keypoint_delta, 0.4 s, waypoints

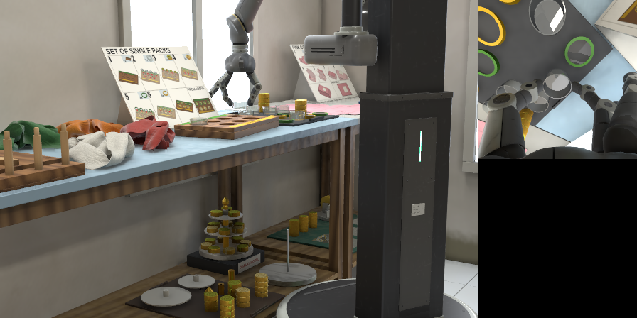R 3 211 2499, 0 100 0, -100 0 1, 49, tips 0 -38 176, 30 120 161, 0 35 178, -30 120 161. Base. Camera 277, 0 17 99, 100 1 0

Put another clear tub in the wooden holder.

R523444456486501500516501499t500509498i500487508m500484496r500487508 B500500500
